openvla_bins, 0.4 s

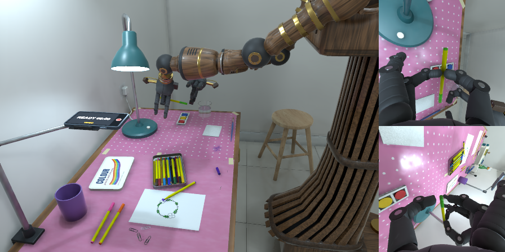R 7 -115 1230, -32 86 -40, 5 -40 -91, 20, tips 0 -20 129, 23 102 129, 0 18 130, -23 102 129. L -110 -122 1229, -8 49 87, 22 -84 50, 2, tips 0 13 130, 23 -77 145, 0 -7 130, -23 -89 140. Camera 625, -4 -88 -48

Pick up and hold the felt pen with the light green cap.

110 136 124 128 126 127 40 128 128 128 128 128 128 128 128 128 128 128 128 128 128 128 128 128 128 0 128 128 128 128 128 128 128 128 128 128 128 128
